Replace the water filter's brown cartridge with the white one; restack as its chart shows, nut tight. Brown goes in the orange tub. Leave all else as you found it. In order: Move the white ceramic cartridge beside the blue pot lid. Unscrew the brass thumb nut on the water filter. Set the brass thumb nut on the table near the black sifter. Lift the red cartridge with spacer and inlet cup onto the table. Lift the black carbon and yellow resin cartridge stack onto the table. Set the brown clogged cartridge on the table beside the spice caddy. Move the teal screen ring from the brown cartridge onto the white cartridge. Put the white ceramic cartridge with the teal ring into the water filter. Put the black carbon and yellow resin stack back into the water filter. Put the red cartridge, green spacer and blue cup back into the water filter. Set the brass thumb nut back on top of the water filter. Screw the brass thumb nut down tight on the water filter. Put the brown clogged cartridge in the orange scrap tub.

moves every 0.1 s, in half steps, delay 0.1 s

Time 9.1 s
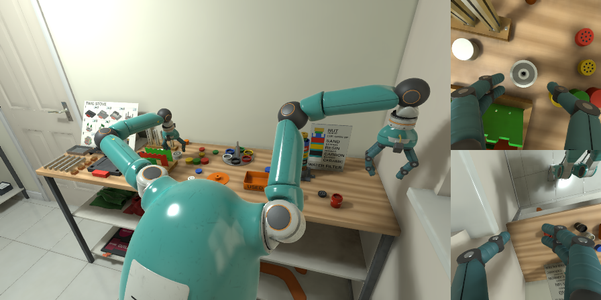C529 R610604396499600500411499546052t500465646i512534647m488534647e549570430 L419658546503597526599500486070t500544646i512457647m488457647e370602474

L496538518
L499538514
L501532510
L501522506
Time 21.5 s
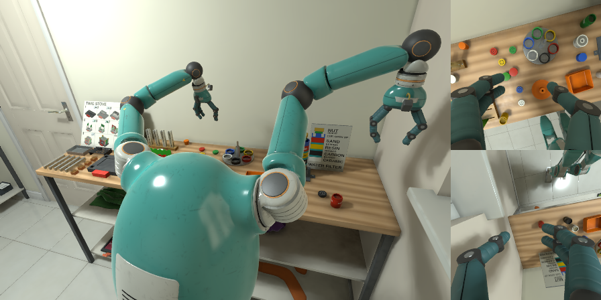C529 R607577404499600501409499541052t500465646i512534647m488534647e546553432 L466603525514597521584500446070t500544645i512457646m488457646e392574484

B496518560
B495521567
R496498498500500500500 B495522572
B495523576
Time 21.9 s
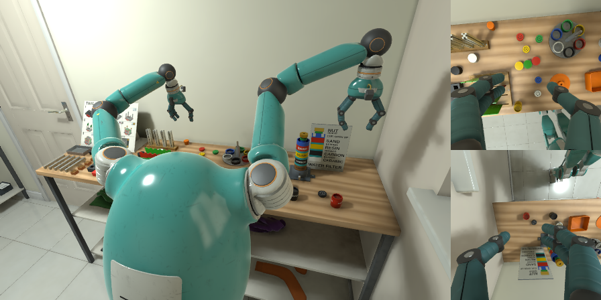C529 R591577431499600500403499524052t500465646i512534647m488534647e524553448 L430603523510597524593500462070t500544645i512457646m488457646e364574469

B494522577
B494522574
B495521569
R503498499 B496519562
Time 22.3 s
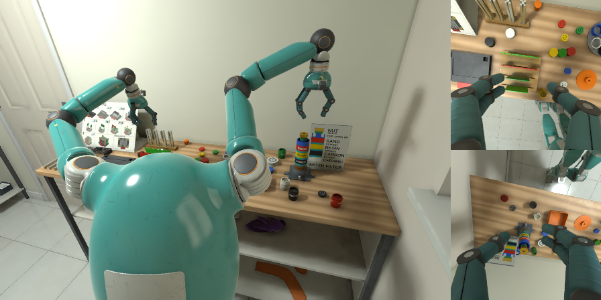C529 R566577458499600500400499502052t500465646i512534647m488534647e497553460 L388603512504597525599500484070t500544645i512457646m488457646e336574445

B497516554
B497513543
B498509531
B499505518
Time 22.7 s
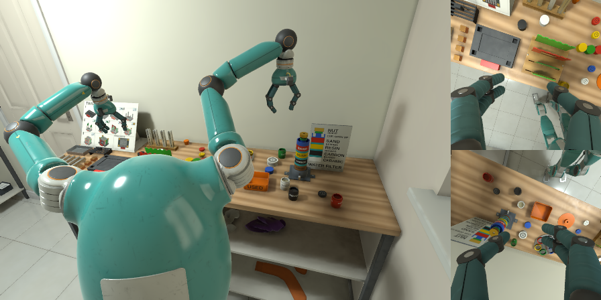C529 R545577473499600500401499487052t500465646i512534647m488534647e480553464 L361603500501597526600499499070t500544645i512457646m488457646e322574428

R503500499
hold
hold
hold
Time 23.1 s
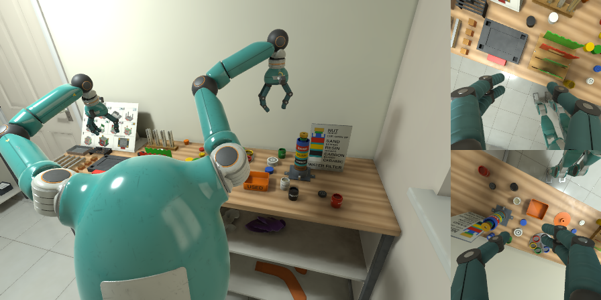C529 R543577475499600500401499485052t500465646i512534647m488534647e478553465 L359602498500597526600500501070t500544645i512457646m488457646e321574426

hold
hold
hold
hold
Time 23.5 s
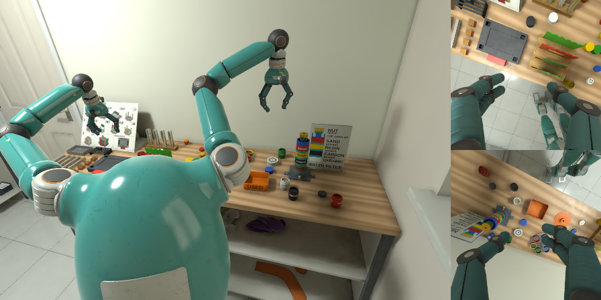C529 R543577475499600500401499485052t500465646i512534647m488534647e478553464 L358602498500597526600500501070t500544645i512457646m488457646e321574426

E488499
E464498
E431496
E399494
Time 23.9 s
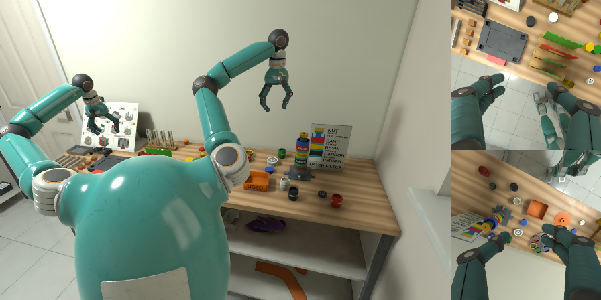C529 R543577475499600500401499485052t500465646i512534647m488534647e478553464 L358602498500597526600500501070t500544645i512457646m488457646e321574426

E373492
E357491
E352490
E359491
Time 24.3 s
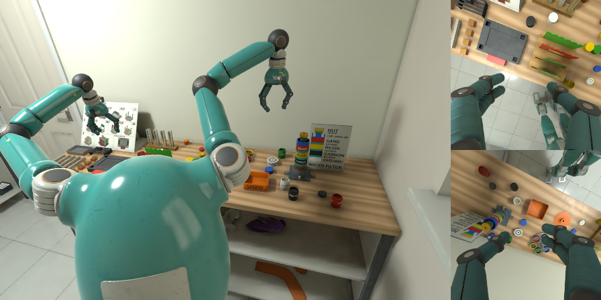C529 R543577475499600500401499485052t500465646i512534647m488534647e478553464 L358602498500597526600500501070t500544645i512457646m488457646e321574426

E378492
E407494
E443496
hold
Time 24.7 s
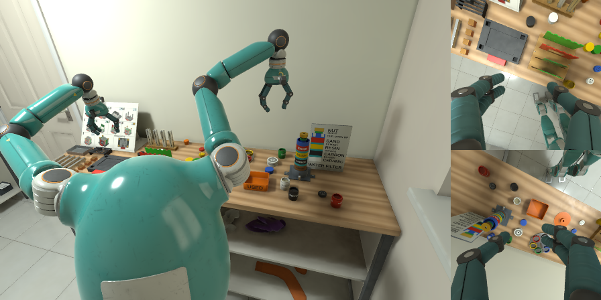C529 R543577475499600500401499485052t500465646i512534647m488534647e478553464 L358602498500597526600500501070t500544645i512457646m488457646e321574426

hold
hold
hold
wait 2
R511506504500520500500e502492496
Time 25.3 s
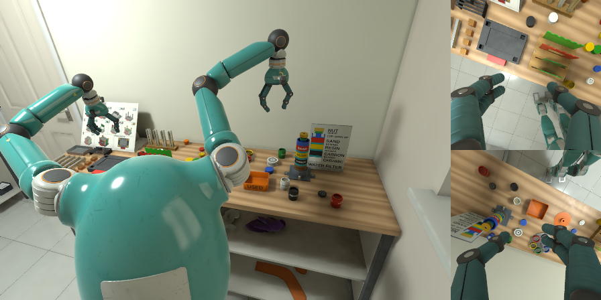C529 R543577475499600500401499485052t500465646i512534647m488534647e478553464 L358602498500597526600500501070t500544645i512457646m488457646e321574426

R522514509500544500500e508480491
R533524515500570500500e515470487
R541530519502590499500e520464483
R548534522502600499500e528470487
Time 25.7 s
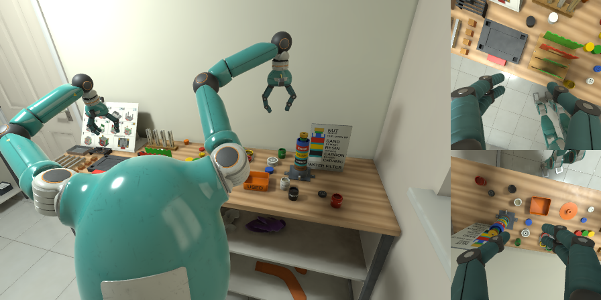C529 R547580477499600500401499514052t500465646i512534647m488534647e480549463 L358602498500597526600500501070t500544645i512457646m488457646e321574426

R548534522502604499500e540486500
R549536523500606500500e542510514
R549536523500608500500e545534527
R551532522502608499500e547530523
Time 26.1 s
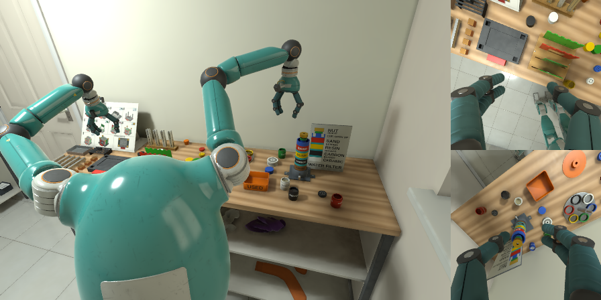C529 R557587481500600500438500578052t500465646i512534647m488534647e488547463 L358603498500597525600500501070t500544645i512457646m488457646e321574426

R550536520502606499500e546526518
R548534522502606499500e546532518
R548534522500606500500e549540519
R547534520500602500500
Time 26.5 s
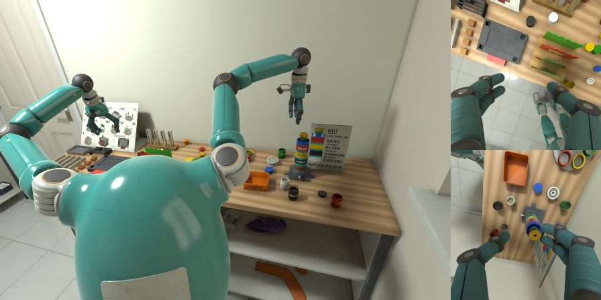C529 R568594486500600500512500599052t500465646i512534647m488534647e498554467 L358602498500597526600500501070t500544645i512457646m488457646e321574426

R544532520502596499500
R533524515502576499500
R523516511502552499500
R514508505502528499500
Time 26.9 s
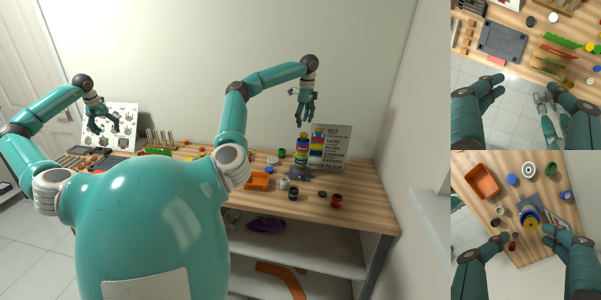C529 R577601490500600499571500570052t500465646i512534647m488534647e508562470 L359602498500597526600500501070t500544645i512457646m488457646e321574426

hold
hold
hold
hold
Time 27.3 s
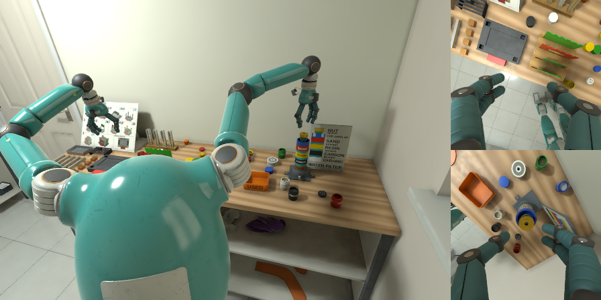C529 R579602491501600500580499561052t500465646i512534647m488534647e510563471 L358602498500597526600500501070t500544645i512457646m488457646e321574426

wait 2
R498516501t500503500i500498500m500498500
R497532502t500513497i500490498m500490498
R497540502t500504499i500497499m500497499
R500538503t500514497i500489498m500489498
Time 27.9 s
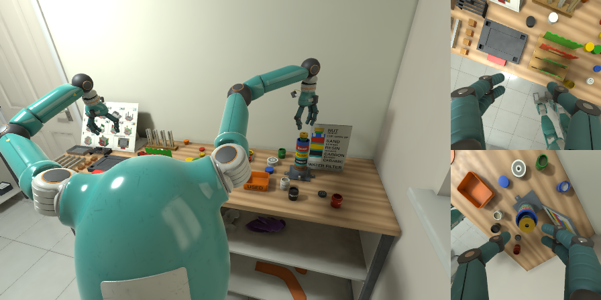C529 R578606491501600500579499561041t500471645i512529646m488529646e508566472 L358602498500597526600500501070t500544645i512457646m488457646e321574426

R500534500t500496501i500502501m500502501
R500528500
R500526500
R498522501
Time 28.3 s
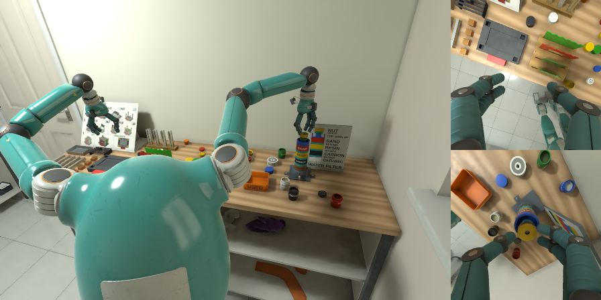C529 R578613491501600500580499561038t500472645i512528646m488528646e507569473 L358602498500597526600500501070t500544645i512457646m488457646e321574426

R500514500
hold
hold
hold
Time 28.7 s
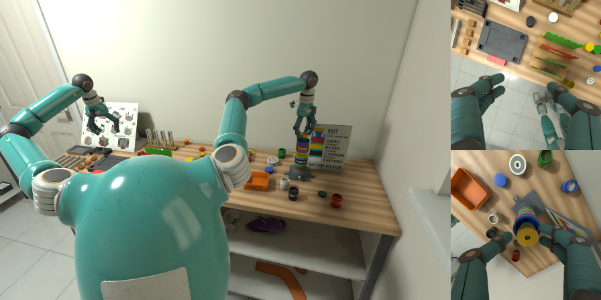C529 R578616492501600500579499561044t500469645i512530646m488530646e507571473 L358602498500597526600500501070t500544645i512457646m488457646e321574426

Rt500504500i500495500m500495500
hold
Rt500504500
Rt500504500i500495500m500495500
Rt500504500i500495500m500495500
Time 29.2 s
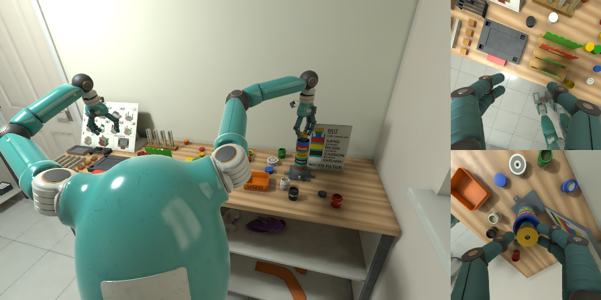C529 R578616492501600500579499561035t500473645i512525646m488526647e507571473 L358602498500597526600500501070t500544645i512457646m488457646e321574426

Rt500504500i500495500m500499500
Rt500504500i500501500m500501500
Rt500500501i500499500m500499500
Rt500512496i500489497m500488497
Rt500521491i500480493m500479493
R500500500501494502500t500523489i500479492m500478492
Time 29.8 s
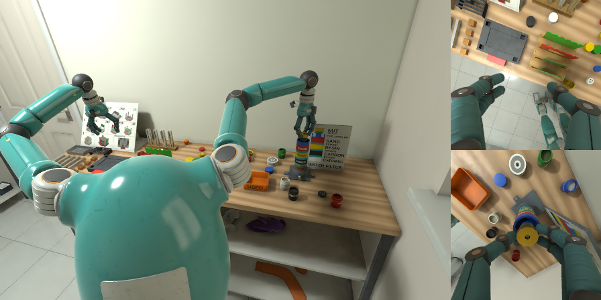C529 R578616492501600500579499561030t500477646i512523647m488524647e507570473 L358602498500597526600500501070t500544645i512457646m488457646e321574426

R500498500500482500500t500524489i500479492m500479492
R500498500500472500500t500527487i500477491m500477491
R498498501500466500500t500530485i500475490m500475490
R500498500500462500500t500530484i500474489m500474489
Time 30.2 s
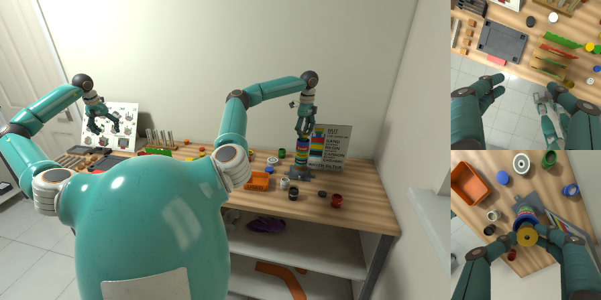C529 R578616492500600500570500572026t500479645i512521646m488522646e507570473 L358602498500597526600500501070t500544645i512457646m488457646e321574426

R500498500500456500500e499486496
R500498500500452500500
R500498500500448500500
R500498500499440498500
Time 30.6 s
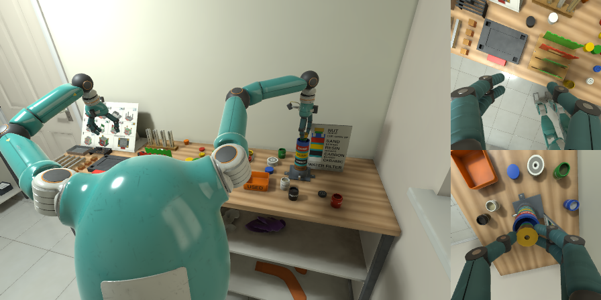C529 R578616491500600501547499588026t500479644i512521646m488522646e507568473 L358602498500597526600500501070t500544645i512457646m488457646e321574426

R498498501498432501500
R500498503498420501500
R501498502500404500500e501478492
R501498502500394500500
